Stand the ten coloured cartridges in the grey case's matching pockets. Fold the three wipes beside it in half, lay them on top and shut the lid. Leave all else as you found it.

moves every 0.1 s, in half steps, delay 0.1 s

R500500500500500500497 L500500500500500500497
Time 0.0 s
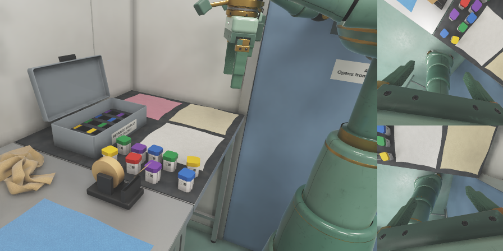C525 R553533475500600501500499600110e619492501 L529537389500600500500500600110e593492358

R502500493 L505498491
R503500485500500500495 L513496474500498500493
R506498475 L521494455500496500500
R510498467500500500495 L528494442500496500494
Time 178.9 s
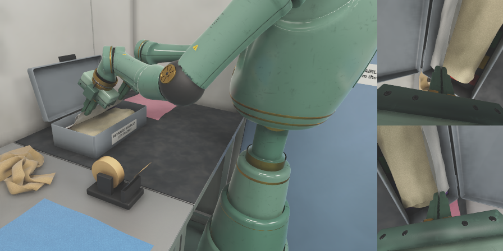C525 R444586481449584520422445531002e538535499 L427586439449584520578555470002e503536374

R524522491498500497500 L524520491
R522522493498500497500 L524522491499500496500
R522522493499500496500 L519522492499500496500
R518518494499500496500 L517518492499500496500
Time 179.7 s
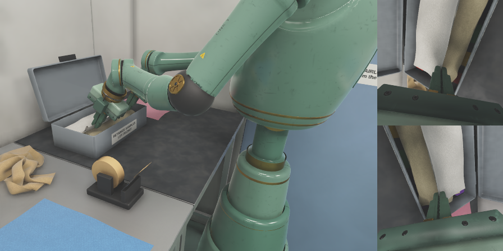C525 R452594478453586519420450532002e543538498 L435595436453586519580551469002e507539371

R502500499
hold
hold
hold
R500498500500500500514 L500498500500500500514
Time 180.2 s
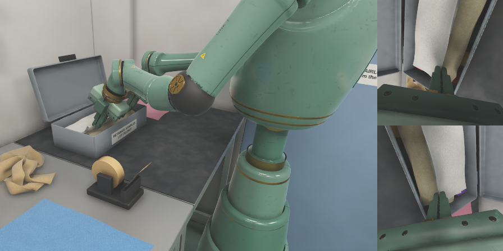C525 R452594478454587519419450532002e543538498 L435595436453586518580550468002e507540371

hold
hold
hold
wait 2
R506486498e502500509 L506486498
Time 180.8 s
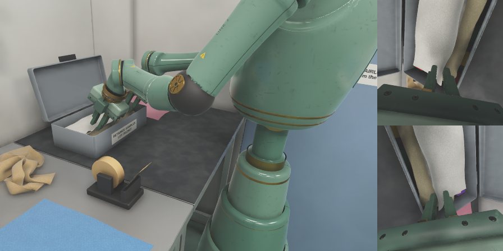C525 R452594478454587519419450532016e543538498 L435595436453586518580550468016e507539371

R512472496 L512472496
R516458495 L515458493
R519452495500502500504 L518450494
R521456504499506498500 L523456497499500498500
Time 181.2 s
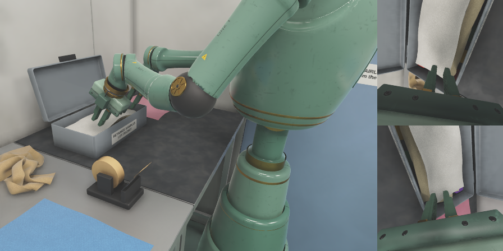C525 R455589477453587518420450532016e544539500 L437590435453586518580550469016e508540369

R524466514495512497509 L527466499499500496503
R524482527491522495500 L527478502498500494500
R523498535487528493509 L522490503497500492500
R523504538487530493500 L521496504497500492500
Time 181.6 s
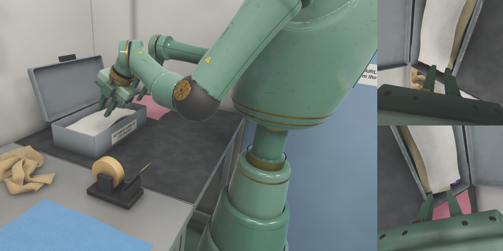C525 R459581480457588519422453541029e548541500 L443582435455588518582548468019e510541367

R524506540488532494508 L525498506497500492503
R525506541488532494500 L527498504497500492500
R525506541487532493509 L527498504497500492500
R524506540487530493500 L525500506497500492500
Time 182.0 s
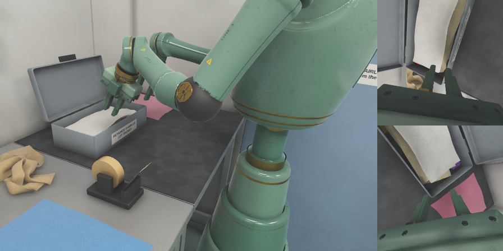C525 R465583489466592519432462563046e552543500 L448581436460590516584543467022e511542369

R524508540487530493509 L525500506497500492503
R524506540488532494500 L527500504497500492500
R525506539488532494509 L527500504497500490500
R524506537485530494500 L527500504497500490500
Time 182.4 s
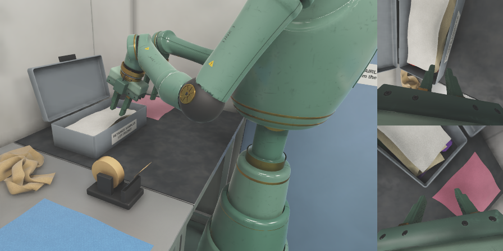C525 R470584498474595516448472581064e554545499 L453581437465593513586537466025e513543371

R523506538485530494508 L524498504497500492503
R523508538487532493500 L525500506497500492500
R521510537488530494509 L525500506497502492500
R520514535488530494500 L525502503497500492500
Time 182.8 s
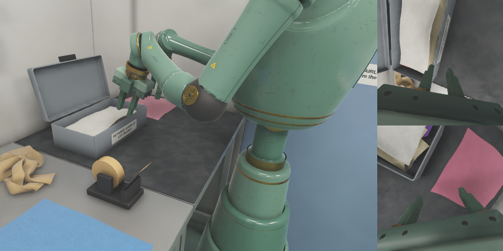C525 R475586506482598510467484593081e556545498 L459581438472595511589531465028e514544374

R517518535487532493505 L527502504497500492506
R517524538489532493500 L533504507497500492500
R518530542495532494505e499496518 L539506507497500492505
R516536543497532492500 L542508508497500492500
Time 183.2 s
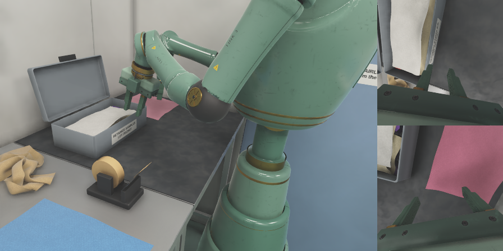C525 R478590514488599504490494599095e556545499 L465582439477597509590525464034e517545376

R514540540495532494505 L542508508497500492504
R511544537495532494500 L541510506497500492500
R511544537497532492503 L539512507497500492503
R512540534497530492500 L536510507498500494500
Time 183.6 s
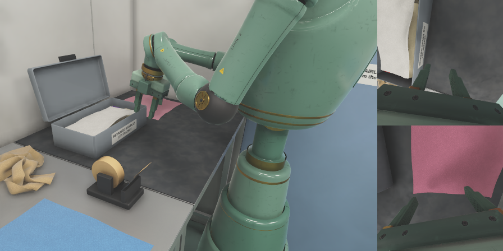C525 R481599523495600503514498599105e554544503 L474584441482598507591519464043e522546378

R510536528496526495500 L532508505498500494500
R506528521498520497500 L527506504
R504518515499514498500 L518504504499500496500
R502508509 L508502501
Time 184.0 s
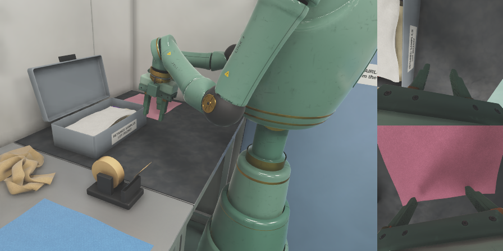C525 R483607529499600501532500595108e551542506 L480586442486599505592515464046e525548379

R502502503500502500500 L503500500500500500503
hold
hold
hold
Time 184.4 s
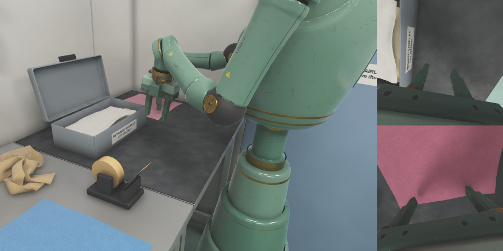C525 R484609530500600500537500593108e551541507 L482586442487599505592514463049e526548380

hold
R500504500
R500508500
R500514500
R500516500
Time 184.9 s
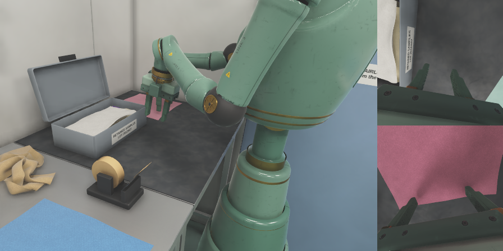C525 R484610530500600500537500593108e551541507 L482586442487599505592514463049e526548380

R500512500
R500508500
hold
hold
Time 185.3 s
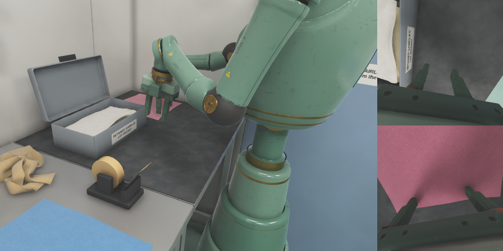C525 R484613530500600500537500593108e550541508 L482586442487599505592514463049e526548380

hold
R502500499
R500502500
R500504500
R500504500
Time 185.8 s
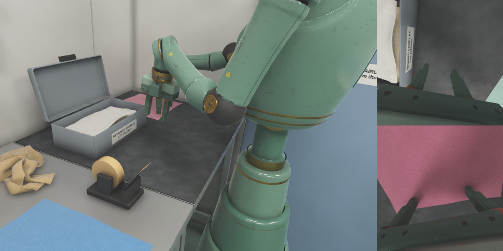C525 R484613530500600500537500593108e550541508 L482586442487599505592514463049e526548380

R502506499
hold
R502504499 L500500500
hold
hold
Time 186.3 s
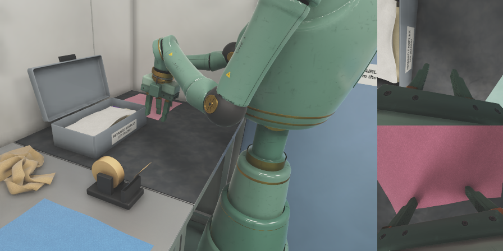C525 R484613530500600500537500593108e550540508 L482586442487599505592514463049e526548380

hold
R505504496
R511504491
R522504485
R532504480
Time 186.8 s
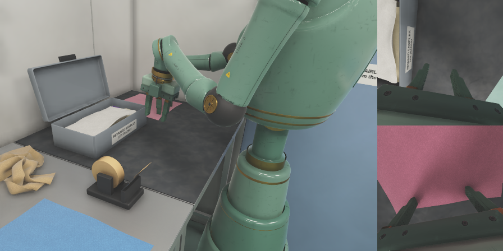C525 R484613530500600500537500593108e551541507 L482586442487599505592514463049e526548380

R537506476
R539506475
R541506475
R543506474
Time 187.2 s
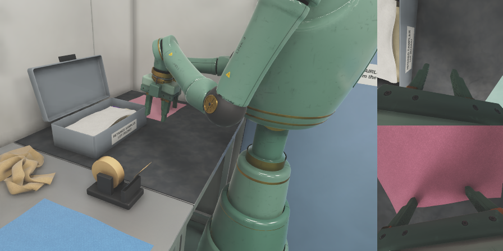C525 R490613526499600501537500593108e559545504 L482586442487599505592514463049e526548380

R543506474
R542506472
R542506472
R543506474
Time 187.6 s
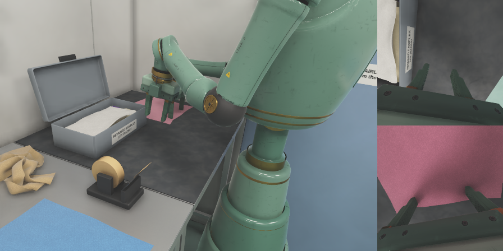C525 R498613521499600501537500593108e568549499 L482586442487599505592514463049e526548380

R543506474
R543506474
R543506474
R543506474
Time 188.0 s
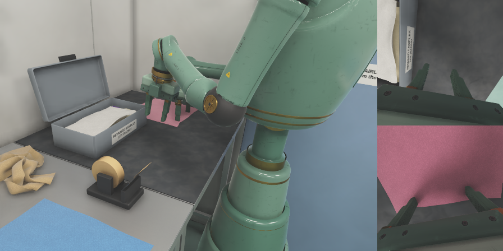C525 R506613516499600501537500593108e576551495 L482586442487599505592514463049e526548380

R542506472
R542506472
R543506474
R543506474
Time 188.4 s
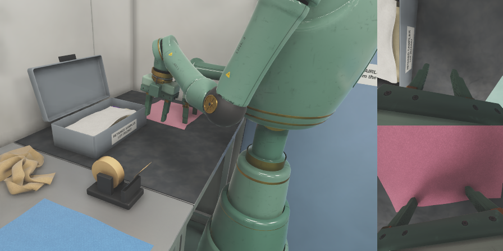C525 R514613510499600501537500593108e584552490 L482586442487599505592514463049e526548380

R543506474
R543506474
R543506474
R542506472
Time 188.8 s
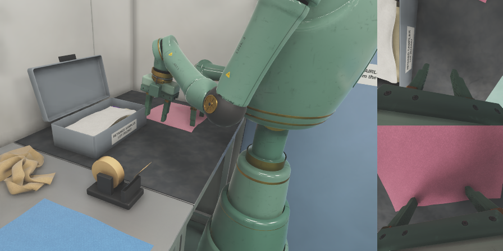C525 R522613505499600501537500593108e592552486 L482586442487599505592514463049e526548380

R542506472
R543506474
R543506474
R543504474
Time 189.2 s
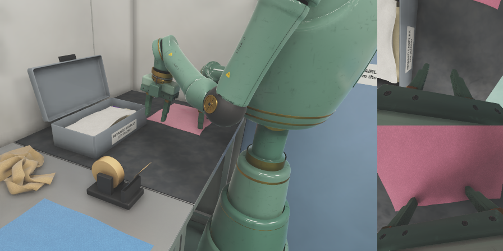C525 R530613500499600501537500593108e600550483 L482586442487599505592514463049e526548380

R541504475
R537506476
R531506481
R526504485
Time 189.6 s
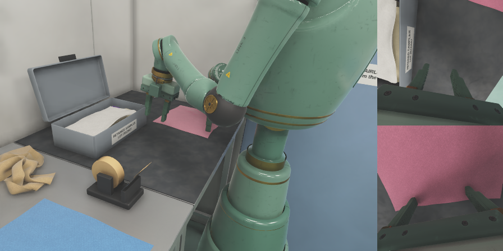C525 R537613495499600501537500593108e608548480 L482586442487599505592514463049e526548380

R518504491
R511504494
hold
hold
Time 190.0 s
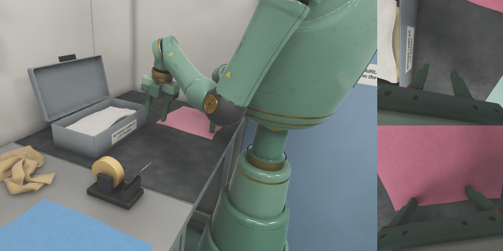C525 R540613494499600501537500593108e611547479 L482586442487599505592514463049e526548380

R503498498 L507502512
R504490499 L514506524
R503482500 L520510535
R501476502 L525512544
